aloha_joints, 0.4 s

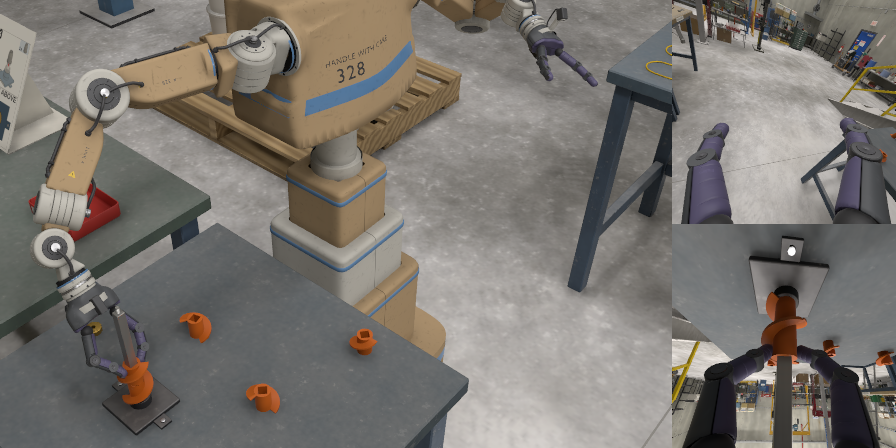R joints 70 110 -121 66 0 43 -13, 185 -754 107, 64 3 -77, -4 100 0, 22, tips 0 -19 145, 0 20 146. L joints -5 50 27 142 -56 -20 -164, 421 295 298, 86 -42 -29, -31 -88 36, 126, tips 0 75 146, 0 -74 147. Torso joints 504. Base. Camera 1057 -1205 1162, -51 58 -63, 75 66 -1
[-0.089, 0.874, 0.472, 2.485, -0.981, -0.357, -2.855, 1.00, 0.000, 0.075, 0.146, 0.000, -0.074, 0.147, 1.225, 1.924, -2.110, 1.146, -0.008, 0.756, -0.220, 0.18, 0.000, -0.019, 0.145, 0.000, 0.020, 0.146, 0.504, 0.000, 0.000, 0.000]

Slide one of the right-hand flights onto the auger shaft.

[-0.087, 0.875, 0.471, 2.486, -0.982, -0.358, -2.855, 1.00, 0.000, 0.075, 0.146, 0.000, -0.074, 0.147, 1.232, 1.916, -2.119, 1.136, -0.006, 0.761, -0.218, 0.21, 0.000, -0.022, 0.145, 0.000, 0.023, 0.146, 0.504, 0.000, 0.000, 0.000]
